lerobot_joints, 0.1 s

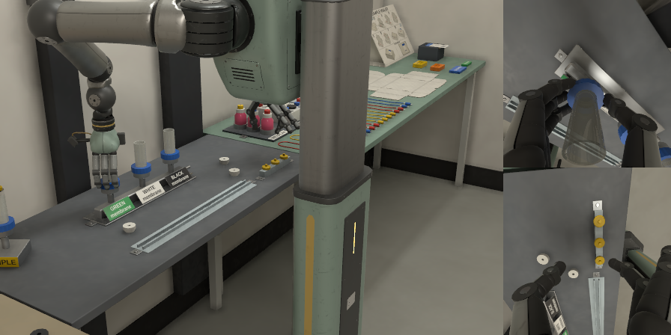R joints 98 82 -126 129 -67 -16 -47, 314 -383 139, -2 0 -100, -100 0 2, 66, tips 0 -43 145, 23 103 129, 0 41 146, -23 102 129. L joints 94 23 -125 97 -56 -1 -70, 502 137 106, 0 1 -100, 61 -79 0, 51, tips 0 33 144, 23 -26 146, 0 -36 147, -23 -29 146. Torso joints 797. Base. Camera -738 1305 806, 51 -77 -38, -84 -55 -1
{"right_j1.pos": 98.1, "right_j2.pos": 82.3, "right_j3.pos": -126.3, "right_j4.pos": 129.2, "right_j5.pos": -67.3, "right_j6.pos": -15.7, "right_j7.pos": -46.7, "right_grip.pos": 52, "right_thumb_x.pos": 0.0, "right_thumb_y.pos": -42.8, "right_thumb_z.pos": 145.0, "right_index_x.pos": 23.0, "right_index_y.pos": 103.0, "right_index_z.pos": 128.7, "right_middle_x.pos": 0.0, "right_middle_y.pos": 40.8, "right_middle_z.pos": 146.1, "right_ring_x.pos": -23.0, "right_ring_y.pos": 102.3, "right_ring_z.pos": 129.1, "left_j1.pos": 93.7, "left_j2.pos": 23.3, "left_j3.pos": -125.2, "left_j4.pos": 97.2, "left_j5.pos": -56.4, "left_j6.pos": -1.1, "left_j7.pos": -69.5, "left_grip.pos": 41, "left_thumb_x.pos": 0.0, "left_thumb_y.pos": 33.0, "left_thumb_z.pos": 144.3, "left_index_x.pos": 23.0, "left_index_y.pos": -26.3, "left_index_z.pos": 145.6, "left_middle_x.pos": 0.0, "left_middle_y.pos": -35.8, "left_middle_z.pos": 146.9, "left_ring_x.pos": -23.0, "left_ring_y.pos": -29.0, "left_ring_z.pos": 145.8, "t1.pos": 796.7, "forward.pos": 0.0, "left.pos": 0.0, "turn_left.pos": 0.0}

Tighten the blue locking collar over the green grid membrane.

{"right_j1.pos": 98.4, "right_j2.pos": 82.3, "right_j3.pos": -126.4, "right_j4.pos": 129.4, "right_j5.pos": -67.5, "right_j6.pos": -15.7, "right_j7.pos": -46.6, "right_grip.pos": 52, "right_thumb_x.pos": 0.0, "right_thumb_y.pos": -42.2, "right_thumb_z.pos": 144.9, "right_index_x.pos": 23.0, "right_index_y.pos": 103.2, "right_index_z.pos": 128.4, "right_middle_x.pos": 0.0, "right_middle_y.pos": 41.1, "right_middle_z.pos": 146.1, "right_ring_x.pos": -23.0, "right_ring_y.pos": 102.3, "right_ring_z.pos": 129.0, "left_j1.pos": 93.5, "left_j2.pos": 23.6, "left_j3.pos": -124.5, "left_j4.pos": 97.7, "left_j5.pos": -56.9, "left_j6.pos": -1.6, "left_j7.pos": -89.4, "left_grip.pos": 29, "left_thumb_x.pos": 0.0, "left_thumb_y.pos": 11.2, "left_thumb_z.pos": 138.2, "left_index_x.pos": 23.0, "left_index_y.pos": -20.6, "left_index_z.pos": 144.4, "left_middle_x.pos": 0.0, "left_middle_y.pos": -18.6, "left_middle_z.pos": 143.6, "left_ring_x.pos": -23.0, "left_ring_y.pos": -19.5, "left_ring_z.pos": 143.7, "t1.pos": 795.8, "forward.pos": 0.0, "left.pos": 0.0, "turn_left.pos": 0.0}
